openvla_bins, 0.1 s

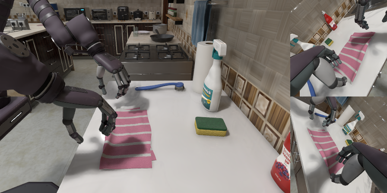R -139 95 463, 11 89 44, 80 -34 49, 46, tips 15 12 139, 21 72 141, 4 72 140, -13 73 136, -28 76 121. L -127 -13 668, 1 88 47, -90 -20 38, 45, tips 15 -12 139, 21 -72 140, 4 -72 140, -13 -73 136, -28 -76 121. Camera 1306, -1 -88 -47

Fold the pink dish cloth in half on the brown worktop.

129 127 131 127 117 120 101 128 128 128 128 128 128 128 128 128 128 128 128 128 128 128 133 129 126 128 140 135 101 128 128 128 128 128 128 128 128 128 128 128 128 128 128 128
